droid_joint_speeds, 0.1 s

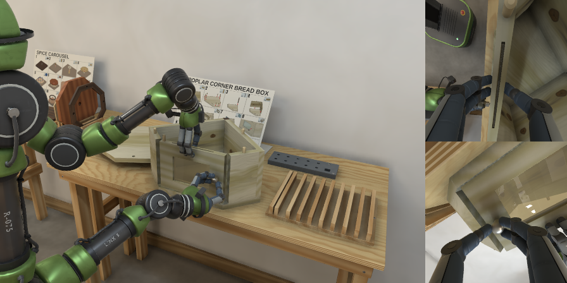R joints 0 -13 115 -37 -35 -32, 610 -223 97, 96 27 -1, -24 87 44, 11, tips 0 -15 144, 12 13 146, -12 14 146. L joints -37 44 81 -31 -97 -138, 620 -118 165, 0 0 -100, 96 28 0, 13, tips 0 17 145, 12 -13 146, -12 -13 146. Torso joints 603. Base. Camera -91 -815 654, 69 59 -42, 66 -75 2

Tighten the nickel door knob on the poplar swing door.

[0.38, 0.17, 0.10, 1.89, -1.05, 0.18, 1.00, 0.000, 0.000, 0.000, 0.000, 0.000, 0.000, 0.000, 0.000, 0.000, 0.00, 0.00, 0.00, 0.00, 0.00, 0.00, 1.00, 0.000, 0.000, 0.000, 0.000, 0.000, 0.000, 0.000, 0.000, 0.000, 0.000, 0.000, 0.000, 0.00]
